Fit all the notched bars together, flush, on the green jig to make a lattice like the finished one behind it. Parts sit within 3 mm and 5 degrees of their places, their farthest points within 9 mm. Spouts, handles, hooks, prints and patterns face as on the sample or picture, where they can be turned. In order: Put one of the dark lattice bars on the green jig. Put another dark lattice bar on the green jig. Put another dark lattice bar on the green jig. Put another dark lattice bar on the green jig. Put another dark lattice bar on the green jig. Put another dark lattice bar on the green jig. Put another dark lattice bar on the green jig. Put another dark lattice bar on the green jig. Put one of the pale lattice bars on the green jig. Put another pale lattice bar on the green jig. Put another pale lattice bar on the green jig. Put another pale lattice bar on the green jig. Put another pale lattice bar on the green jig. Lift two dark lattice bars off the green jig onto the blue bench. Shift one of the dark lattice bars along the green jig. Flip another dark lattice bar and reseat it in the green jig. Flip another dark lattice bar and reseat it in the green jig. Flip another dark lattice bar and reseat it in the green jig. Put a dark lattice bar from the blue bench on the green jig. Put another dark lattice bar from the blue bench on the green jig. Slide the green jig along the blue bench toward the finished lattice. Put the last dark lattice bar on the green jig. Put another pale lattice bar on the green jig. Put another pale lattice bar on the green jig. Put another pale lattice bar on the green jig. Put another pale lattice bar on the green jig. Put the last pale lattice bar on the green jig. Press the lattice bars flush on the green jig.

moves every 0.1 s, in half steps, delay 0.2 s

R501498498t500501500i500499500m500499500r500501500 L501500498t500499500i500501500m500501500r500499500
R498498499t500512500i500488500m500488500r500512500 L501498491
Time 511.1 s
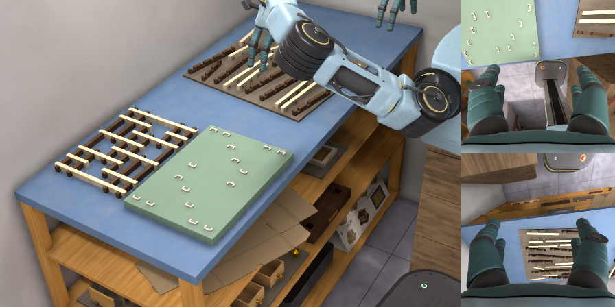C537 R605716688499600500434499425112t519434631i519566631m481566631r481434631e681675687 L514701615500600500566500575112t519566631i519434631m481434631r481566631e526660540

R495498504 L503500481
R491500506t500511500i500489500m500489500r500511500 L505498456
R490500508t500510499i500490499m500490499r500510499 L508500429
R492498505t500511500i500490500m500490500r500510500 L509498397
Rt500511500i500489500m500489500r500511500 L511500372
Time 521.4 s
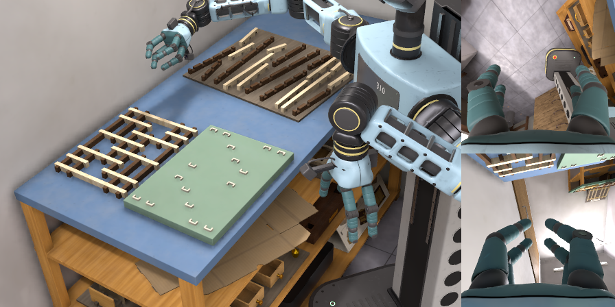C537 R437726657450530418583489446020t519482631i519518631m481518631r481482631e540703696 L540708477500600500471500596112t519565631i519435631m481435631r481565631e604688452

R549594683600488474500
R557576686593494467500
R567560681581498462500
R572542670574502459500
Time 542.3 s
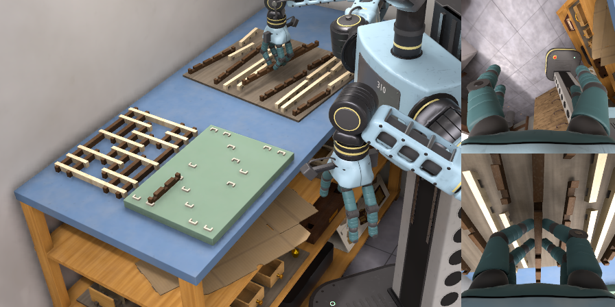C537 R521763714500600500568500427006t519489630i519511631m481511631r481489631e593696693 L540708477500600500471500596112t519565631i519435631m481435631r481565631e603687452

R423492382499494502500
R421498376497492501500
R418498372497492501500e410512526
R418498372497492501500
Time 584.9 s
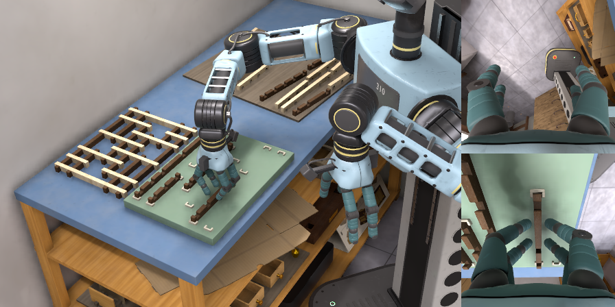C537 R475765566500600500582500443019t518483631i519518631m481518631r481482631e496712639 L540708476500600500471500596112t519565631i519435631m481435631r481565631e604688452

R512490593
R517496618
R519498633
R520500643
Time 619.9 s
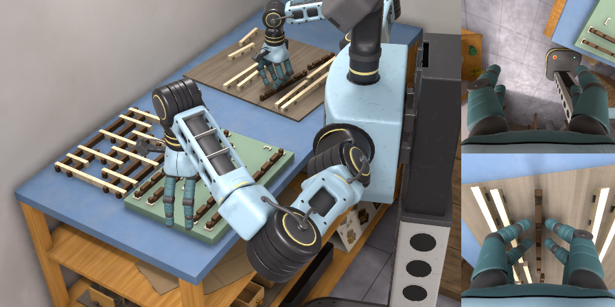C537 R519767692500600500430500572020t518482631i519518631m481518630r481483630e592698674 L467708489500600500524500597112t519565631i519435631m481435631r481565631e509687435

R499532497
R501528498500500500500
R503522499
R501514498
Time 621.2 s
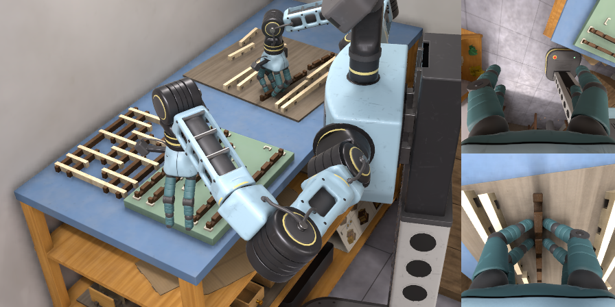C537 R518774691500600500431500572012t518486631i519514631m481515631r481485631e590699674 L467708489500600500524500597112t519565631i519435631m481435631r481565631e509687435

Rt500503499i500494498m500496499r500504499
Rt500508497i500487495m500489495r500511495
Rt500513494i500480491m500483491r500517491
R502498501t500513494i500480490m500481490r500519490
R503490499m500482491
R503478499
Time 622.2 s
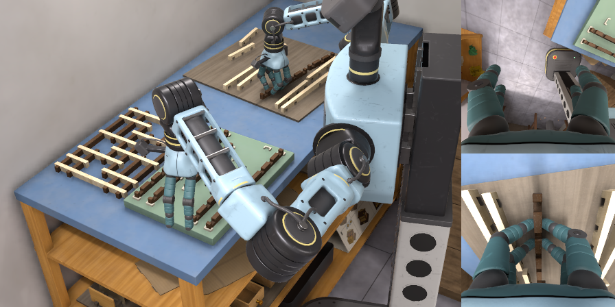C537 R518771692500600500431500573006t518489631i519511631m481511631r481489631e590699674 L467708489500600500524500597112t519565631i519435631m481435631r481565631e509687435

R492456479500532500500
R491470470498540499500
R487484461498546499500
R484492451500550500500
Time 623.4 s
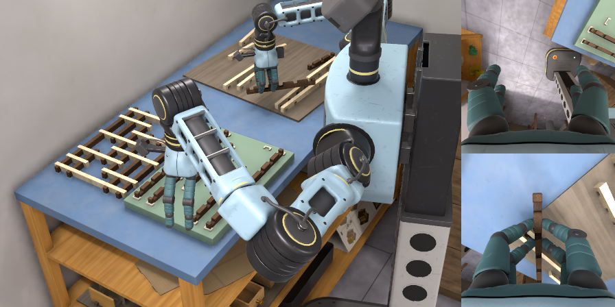C537 R511760673501600500488500599006t518489631i519511631m481511631r481489631e586699676 L467708489500600500524500597112t519565631i519435631m481435631r481565631e509687435

R473498423500552500500
R473498423498552499500
R473498423498552499500
R475498424497552501500
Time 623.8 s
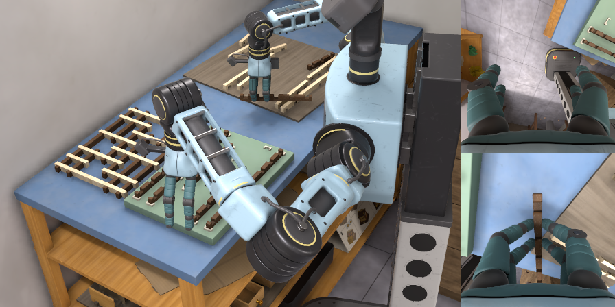C537 R506760661500600500516500599006t518489631i519511631m481511631r481489631e580701677 L467708489500600500524500597112t519565631i519435631m481435631r481565631e509687435

R475500424499552502500
R475500424500554500500
R472500425500554500500
R472498425500554500500e430512498
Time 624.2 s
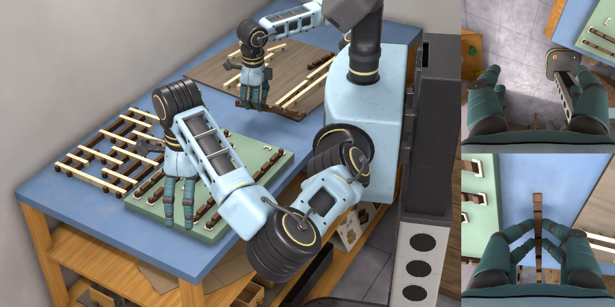C537 R502760649501600500543500590006t518489631i519511631m481511631r481489631e572703678 L467708489500600500524500597112t519565631i519435631m481435631r481565631e509687435

R473498423499552502500
R473498423499552502500
R475498424499552502500
R474498426498554499500
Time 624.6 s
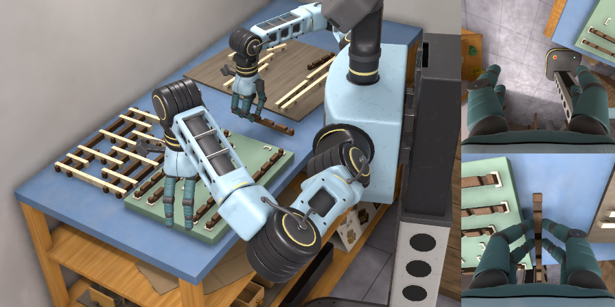C537 R497760637500600500567499574006t518489631i519511631m481511631r481489631e561705678 L467708489500600500524500597112t519565631i519435631m481435631r481565631e509687435

R474500426498554499500
R472500425498552499500
R473500423500552500500
R473498423500552500500
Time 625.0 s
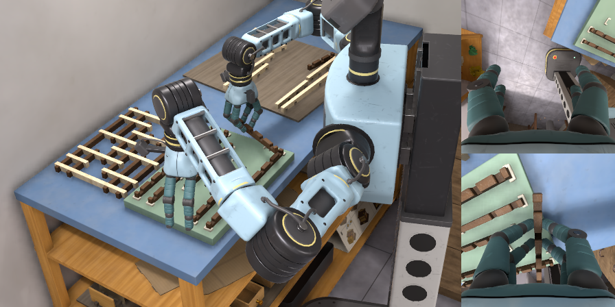C537 R492760626501600500585499553006t518489631i519511631m481511631r481489631e550708676 L467708489500600500524500597112t519565631i519435631m481435631r481565631e509687435

R475498424499552502500
R475498424499554502500e429508462
R475500427499552502500e432504459
R476500430500552500500
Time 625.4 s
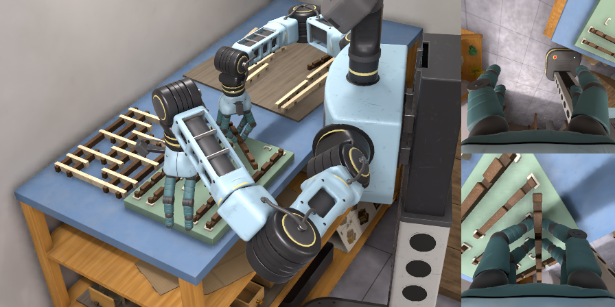C537 R488760614501600500596499527006t518489631i519511631m481511631r481489631e538710671 L467708489500600500524500597112t519565631i519435631m481435631r481565631e509687435

R477500436500552500500
R478498438499554502500
R481498445499554502500
R484498451499552502500
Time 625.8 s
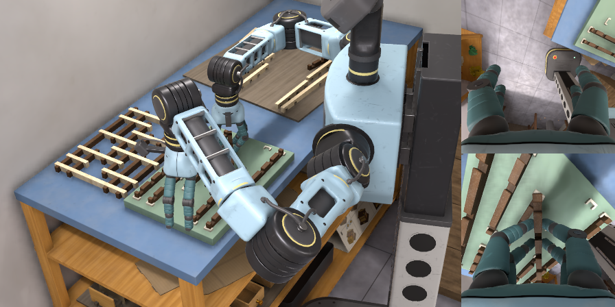C537 R483761603501600501600499499006t518489631i519511631m481511631r481489631e527711664 L467708489500600500524500597112t519565631i519435631m481435631r481565631e509687435

R486498458498552499500
R489500462498550499500
R491502470500548500500
R493506477499542502500
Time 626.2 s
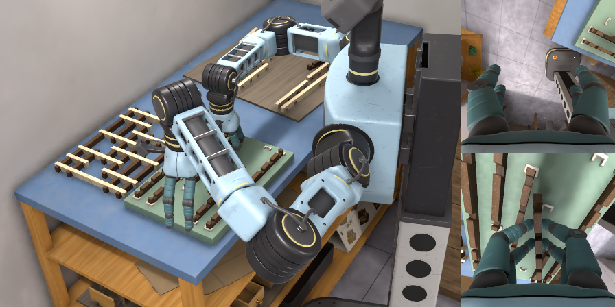C537 R480760595500600501596500471006t518489631i519511631m481511631r481489631e521712659 L467708489500600500524500597112t519565631i519435631m481435631r481565631e509687435

R496514483499532502500
R498522489499522502500
R500526493499514502500
R502522497
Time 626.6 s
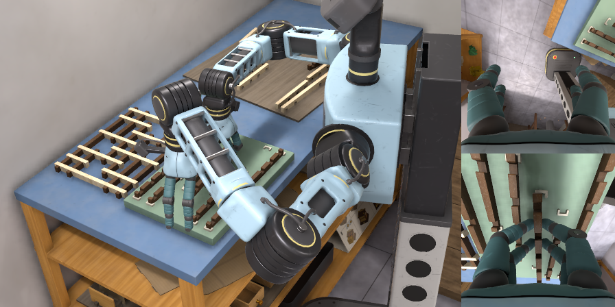C537 R479761590500600500586500449006t518489631i519511631m481511631r481489631e518713655 L467708489500600500524500597112t519565631i519435631m481435631r481565631e509687435

R503516499500504500500
hold
R502504501
hold
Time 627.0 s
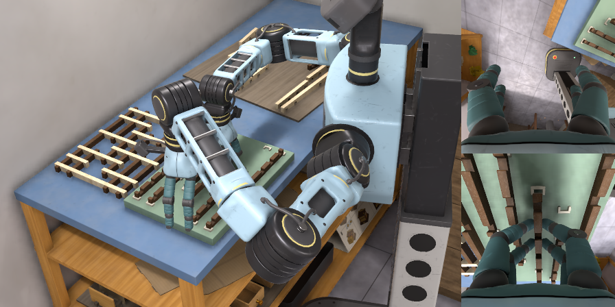C537 R478765589500600500583500444006t518489631i519511631m481511631r481489631e518715655 L467708489500600500524500597112t519565631i519435631m481435631r481565631e509687435

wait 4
R502500504
hold
Ri501481491m501481491r501518491
R503498502
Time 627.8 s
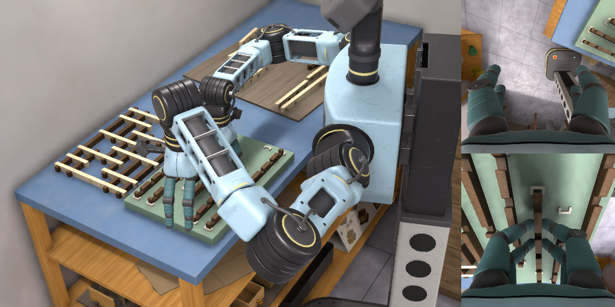C537 R478766589500600500582500443006t518489631i519511631m481511631r481489631e517715654 L467708489500600500524500597112t519565631i519435631m481435631r481565631e509687435

hold
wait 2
R503504499
R503510499
R504514500
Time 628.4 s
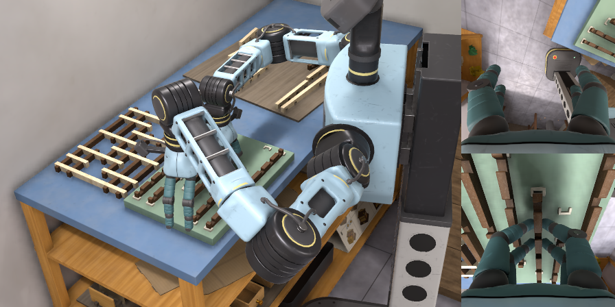C537 R478766590500600500582500443006t518489631i519511631m481511631r481489631e518715655 L467708489500600500524500597112t519565631i519435631m481435631r481565631e509687435

R503516502
R502514501
R502514501
R502510501
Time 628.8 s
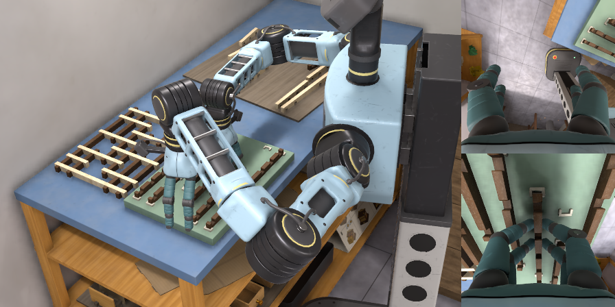C537 R479768589500600500582500443006t518489631i519511631m481511631r481489631e518716655 L467708489500600500524500597112t519565631i519435631m481435631r481565631e509687435

R502508501t500509496i501485493m501486493r501514493
Rt500503499i500495498m500495498r500505498
Rt500499500i500501500m500501500r500499500
Rt500497500i500503500m500503500r500497500
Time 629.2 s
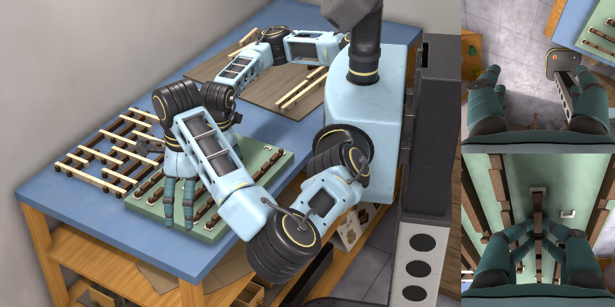C537 R479769589500600500582500443006t518489631i519511631m481512631r481489631e518717655 L467708489500600500524500597112t519565631i519435631m481435631r481565631e509687435

Rt500495500i500505500m500505500r500495500
Rt500494500i500506500m500505500r500494500
Rt500496500
Ri500504500r500498500
Ri500503500
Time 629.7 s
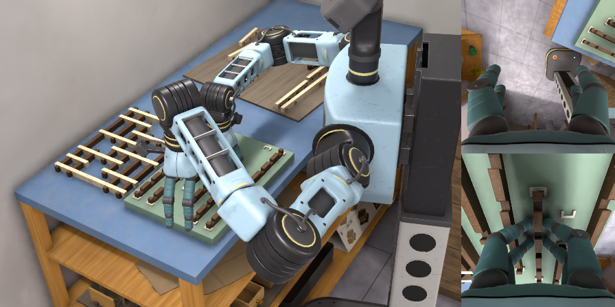C537 R478770589500600500582500443015t518484631i519515631m481516631r481484631e518717655 L467708489500600500524500597112t519565631i519435631m481435631r481565631e509687435

Ri500501500
hold
Ri500499500
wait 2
R503490502
R503480502
R503470502
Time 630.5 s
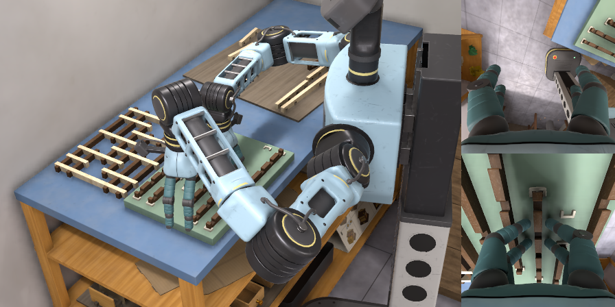C537 R479770589500600500582500443020t518482631i519518631m481518631r481482631e518717654 L467708489500600500524500597112t519565631i519435631m481435631r481565631e509687435

R506464506
R511466516
R521474535500502500500t500501500i500499500
R535484560500504500500t500503499i500494498m500494498r500506498
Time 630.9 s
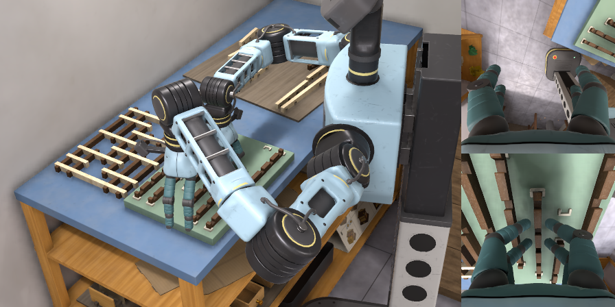C537 R479765590500600500582500443020t518482631i519518631m481518631r481482631e518715655 L467708489500600500524500597112t519565631i519435631m481435631r481565631e509687435

R548492585t500503500i500497500m500497500r500502500
R560496607500506500500t500504499i500493498m500493498r500507498
R567498621500506500500t500501501i500501501m500500501r500500501
R573500630501506498500t500503499i500494498m500495498r500505498
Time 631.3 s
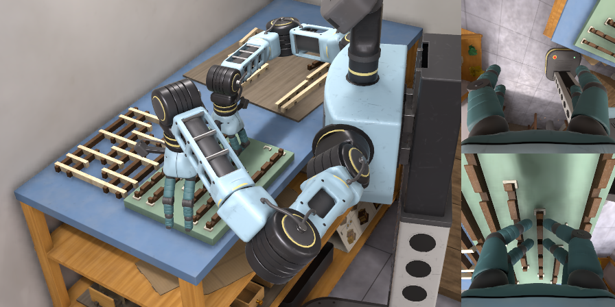C537 R484763599500600500581500442014t518484630i519515630m481515630r481485630e524714661 L467708489500600500524500597112t519565631i519435631m481435631r481565631e509687435

R576500634501506498500t500499501i500503501m500502501r500498501
R576500637501506498500i500502501m500502501r500498501
R576500637501508498500
R576500637
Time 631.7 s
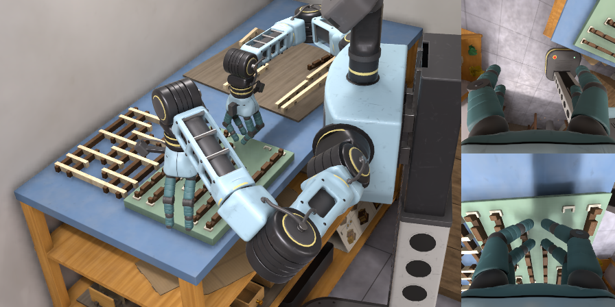C537 R495763619500600500579500439011t518486631i519513630m481513630r481487630e544711673 L467708489500600500524500597112t519565631i519435631m481435631r481565631e509687435

R576500637503506499500
R576500637503506499500
R576500637503508499500
R576498637502508501500e625458468
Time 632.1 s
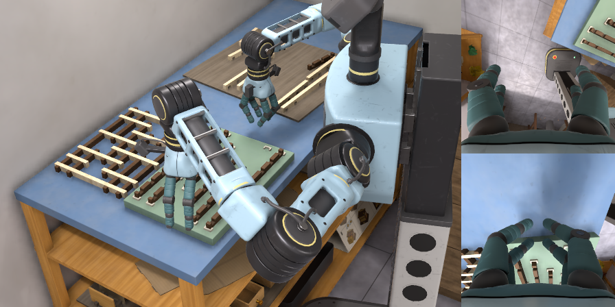C537 R506763640500600500577500437014t518485631i519515631m481515631r481485631e569704678 L467708489500600500524500597112t519565631i519435631m481435631r481565631e509687435

R577498635502508501500e612468462
R575498636
R576500634501506498500
R577500635501506498500
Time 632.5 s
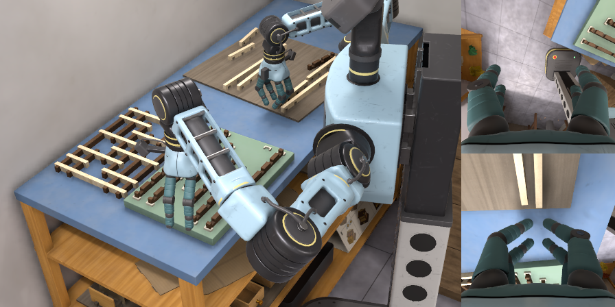C537 R518763661500600500575500434014t518485631i519515631m481515631r481485631e591697674 L467708489500600500524500597112t519565631i519435631m481435631r481565631e509687435

R577500635501508498500
R577500635503508499500
R577500635503508499500e529494481
R575498636503506499500e516500489
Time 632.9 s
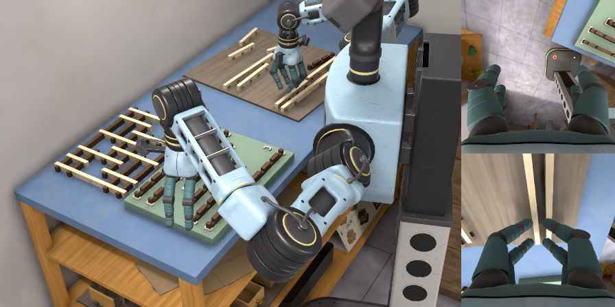C537 R529763682500600499572499431014t518485631i519515631m481515631r481485631e602694668 L467708489500600500524500597112t519565631i519435631m481435631r481565631e509687435

R575498636503506499500e508506495
R576500634503506499500e499506502
R574500633503508499500e486508510
R570500628e479508515
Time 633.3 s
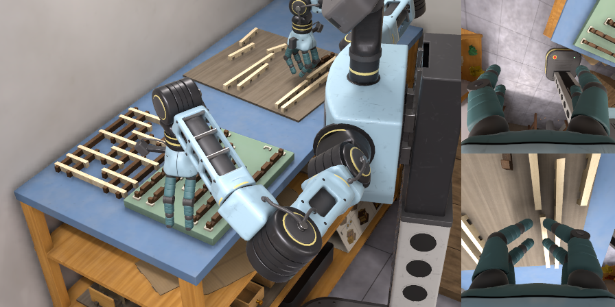C537 R541763703500600499570500428014t518485631i519515631m481515631r481485631e606693666 L467708489500600500524500597112t519565631i519435631m481435631r481565631e509687435

R567502619503506499500e470510521
R559510604503506499500e467512522
R549516586e467516522
R536520566
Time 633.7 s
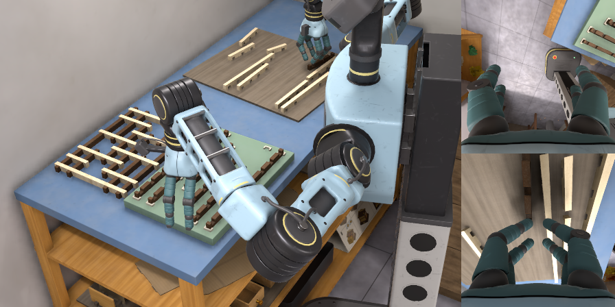C537 R552763723500600499567500426014t518485631i519515631m481515631r481485631e603694668 L467708489500600500524500597112t519565631i519435631m481435631r481565631e509687435

R525518547503502499500
R515514529
R507508514
R504504505
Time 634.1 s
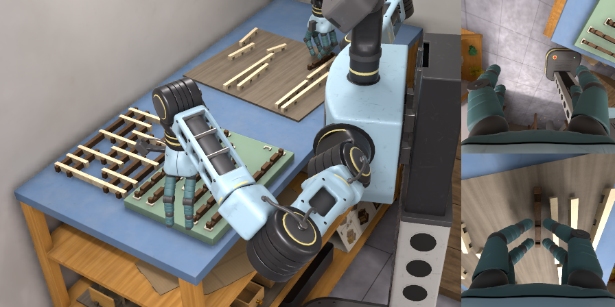C537 R558766734500600499566500425014t518485631i519515631m481515631r481485631e599696670 L467708489500600500524500597112t519565631i519435631m481435631r481565631e509687435

hold
hold
hold
hold
hold
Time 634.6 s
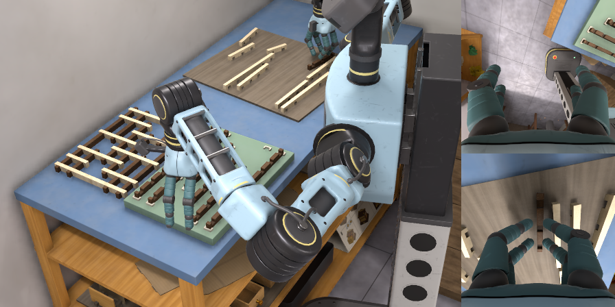C537 R559767735500600500566500425014t518485631i519515631m481515631r481485631e598697671 L467708489500600500524500597112t519565631i519435631m481435631r481565631e509687435

R500498496
hold
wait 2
R501498498
hold
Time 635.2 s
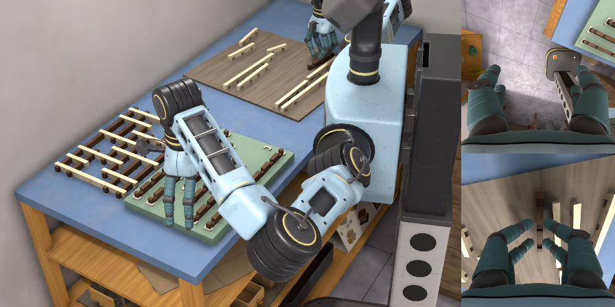C537 R558767735500600500566500425014t518485631i519515631m481515631r481485631e598697671 L467708489500600500524500597112t519565631i519435631m481435631r481565631e509687435

hold
R501506498500502500500
R502516497
R502520497
R501520498
R501514498
R499508497
